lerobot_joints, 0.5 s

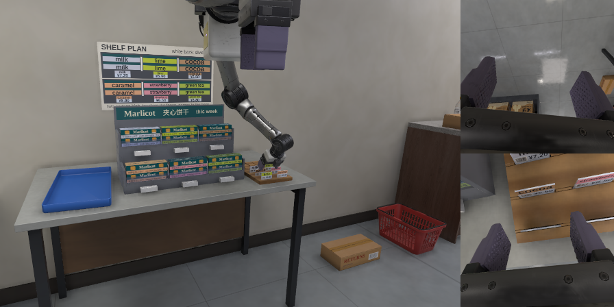R joints -19 34 -113 77 -20 -95 23, -241 -352 91, 19 -62 -77, -96 -29 0, 76. L joints 91 33 91 124 90 88 23, 48 622 545, 0 0 -100, 0 -100 0, 94. Torso joints 644. Base. Camera 152 1077 529, -14 -96 -25, -99 13 3
{"right_j1.pos": -18.8, "right_j2.pos": 34.2, "right_j3.pos": -113.5, "right_j4.pos": 76.7, "right_j5.pos": -19.5, "right_j6.pos": -94.5, "right_j7.pos": 23.0, "right_grip.pos": 81, "left_j1.pos": 91.4, "left_j2.pos": 33.4, "left_j3.pos": 90.9, "left_j4.pos": 123.6, "left_j5.pos": 89.9, "left_j6.pos": 88.0, "left_j7.pos": 23.0, "left_grip.pos": 100, "t1.pos": 644.3, "forward.pos": 0.0, "left.pos": 0.0, "turn_left.pos": 0.0}

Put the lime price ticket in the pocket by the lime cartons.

{"right_j1.pos": -19.4, "right_j2.pos": 29.1, "right_j3.pos": -111.9, "right_j4.pos": 64.7, "right_j5.pos": -18.6, "right_j6.pos": -87.3, "right_j7.pos": 23.7, "right_grip.pos": 81, "left_j1.pos": 91.4, "left_j2.pos": 33.4, "left_j3.pos": 90.9, "left_j4.pos": 123.6, "left_j5.pos": 89.9, "left_j6.pos": 88.0, "left_j7.pos": 23.0, "left_grip.pos": 100, "t1.pos": 644.3, "forward.pos": 0.2, "left.pos": 0.0, "turn_left.pos": 0.0}
